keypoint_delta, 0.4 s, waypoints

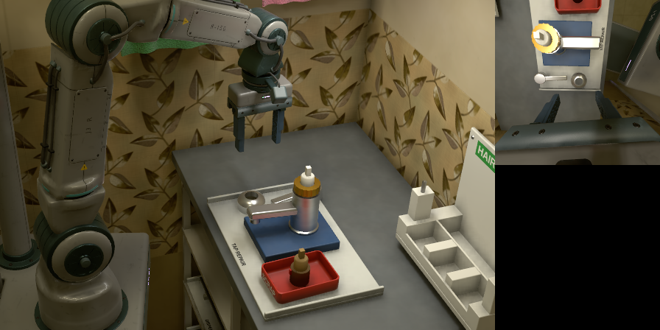R 45 840 1316, 0 100 0, -91 0 -42, 66. Camera 1853, 2 56 83, 100 -3 0

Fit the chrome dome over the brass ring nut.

R492614506485501521513500479
